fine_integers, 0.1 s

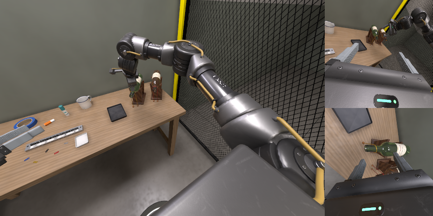R 756 -186 277, 57 -8 -81, 81 -12 58, 79. L 514 213 347, 62 -77 -15, -70 -63 33, 110. Camera 122 -43 630, 63 -38 -68, -51 -86 0
75583,-18589,27747,19804,17190,5522,7860,51388,21335,34662,18702,-5298,13627,11000

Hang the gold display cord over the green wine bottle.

72820,-18180,31337,19920,17166,5352,10960,51379,21375,34649,18707,-5294,13633,11000
